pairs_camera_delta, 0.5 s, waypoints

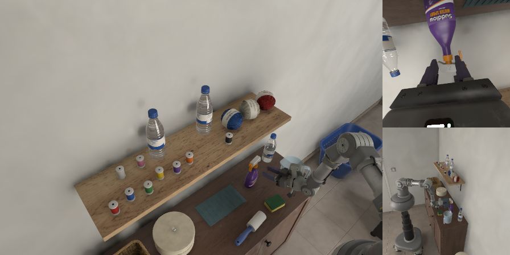R 401 232 1416, -71 -22 67, -67 51 -54, 42. Camera 2111, 0 -73 -68

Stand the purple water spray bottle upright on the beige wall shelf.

position x=-34 y=-4 z=+34
